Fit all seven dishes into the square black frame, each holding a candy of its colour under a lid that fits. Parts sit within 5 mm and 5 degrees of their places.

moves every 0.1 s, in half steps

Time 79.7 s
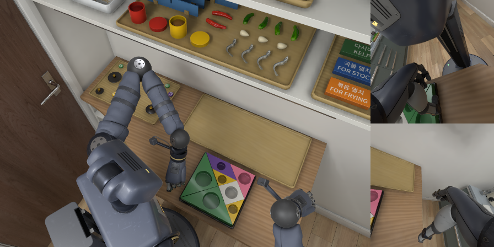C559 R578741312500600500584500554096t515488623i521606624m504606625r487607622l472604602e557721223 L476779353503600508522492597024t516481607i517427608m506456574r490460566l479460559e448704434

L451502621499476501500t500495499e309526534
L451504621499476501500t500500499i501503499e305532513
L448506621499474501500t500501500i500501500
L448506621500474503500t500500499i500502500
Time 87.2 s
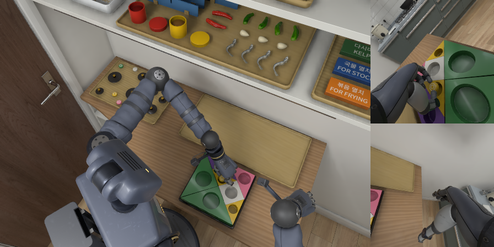C559 R578741312500600500584500554096t515488623i521606624m504606625r487607622l472604602e557720222 L529793356500600500432500573011t517472607i518436608m506455563r490458556l478458551e465712428

hold
hold
L501510501
L500518503
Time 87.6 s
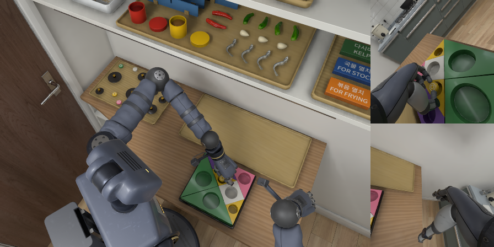C559 R578741312500600500584500554096t515488623i521606624m504606625r487607622l472604602e557720222 L530794356500600500432500573011t517472607i518436608m506455563r490458556l478458551e465713428

L499520501
L500516500
L500510500
hold
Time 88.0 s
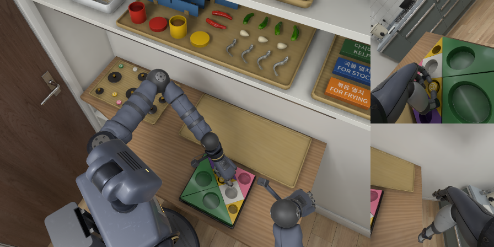C559 R578741312500600500584500554096t515488623i521606624m504606625r487607622l472604602e557720222 L529797356500600500432500573011t517472607i518436608m506455563r490458556l478458551e465715428

L500500500500498500500
hold
hold
Lt500497498i500504498
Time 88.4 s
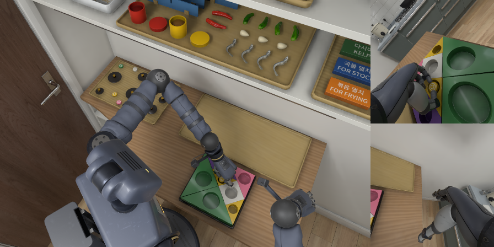C559 R578741312500600500584500554096t515488623i521606624m504606625r487607622l472604602e557720222 L530797356500600500431500573011t517472607i518436608m506455563r490458556l478458551e465715428

Lt500499499i500501499
Lt500501500i500499500
Lt500503500i500498500
Lt500504501i500496500
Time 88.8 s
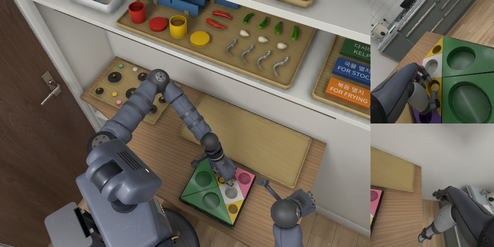C559 R578741312500600500584500554096t515488623i521606624m504606625r487607622l472604602e557720222 L530797356500600500431500573013t517473607i518434608m506455563r490458556l478458551e465715428

Lt499505500i499495500
Li499495500m500501505r500500503l500501501
Lm500502507r500501504l501502505
Lm500502508r500502507l500501504
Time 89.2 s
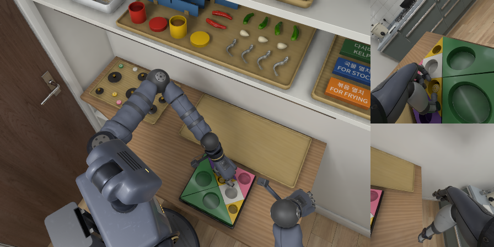C559 R578741312500600500584500554096t515488623i521606624m504606625r487607622l472604602e557720222 L530797356500600500431500573019t517478607i517429607m506457568r490459560l478460554e465715428

Lm500500506l500501503
L500496500m500499504r500501505l500500502
L499472501r500500502
L490448507r500500502l501500502e483464506
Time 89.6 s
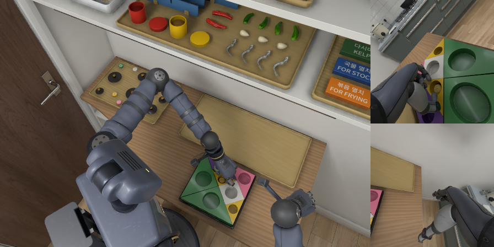C559 R578741312500600500584500554096t515488623i521606624m504606625r487607622l472604602e557720222 L529793357500600500431500573020t516478607i517429608m506456573r490460565l478460557e464714428

L460452534m500500501e443464525
L428468560500498500500l500500502e406478539
L409480579500496500500e375490545
L405486583500496500500l500500501e363500538
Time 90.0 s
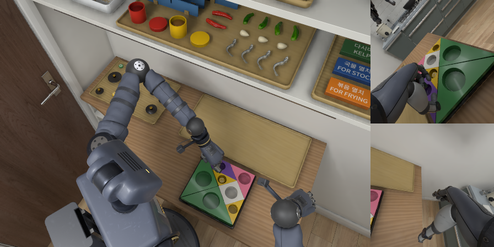C559 R578741312500600500584500554096t515488623i521606624m504606625r487607622l472604602e557721223 L514786370501600500430500571020t516478607i517429608m506456574r490460566l478460559e446708435

L403490582500496503500e354510526
L403490582500496503500l501501501e350514511
L403494582
L403496582500498500500
